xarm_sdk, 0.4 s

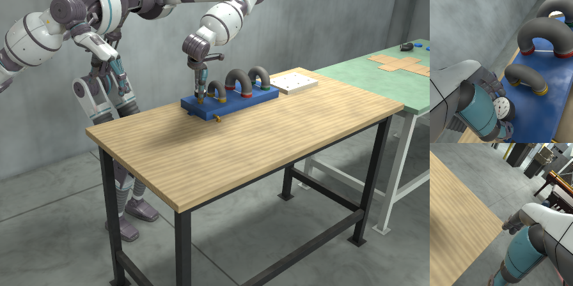R 461 -520 1129, 0 0 -100, 100 0 0, 119, tips 21 -14 152, 30 130 154, 6 130 155. L 480 -15 947, 1 -1 -100, 59 -81 2, 56, tips 21 -20 153, 34 -96 155, 9 -96 155. Base. Camera 1453 -1442 1640, -47 74 -48, 84 54 2
right.set_servo_cartesian([461.2, -519.6, 1129.2, 180.0, 0.0, 90.0])
right.set_gripper_position(850)
right.move_thumb(21.3, -13.6, 151.9)
right.move_index(30.0, 129.6, 153.6)
right.move_middle(5.7, 130.3, 154.5)
left.set_servo_cartesian([480.1, -15.1, 946.5, 179.1, -0.2, 36.1])
left.set_gripper_position(400)
left.move_thumb(21.2, -19.7, 153.3)
left.move_index(33.6, -96.1, 154.8)
left.move_middle(8.8, -96.1, 154.7)
base.move(0.0, 0.0, 0.0)

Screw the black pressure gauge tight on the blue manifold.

right.set_servo_cartesian([461.1, -519.1, 1129.8, 180.0, 0.0, 90.0])
right.move_thumb(21.2, -13.5, 151.9)
left.set_servo_cartesian([479.8, -14.3, 946.0, 179.4, 0.8, 87.3])
left.set_gripper_position(398)
left.move_thumb(21.4, -19.8, 153.3)
left.move_index(33.3, -96.3, 154.8)
left.move_middle(8.8, -96.4, 155.2)
base.move(0.1, 0.1, 0.0)
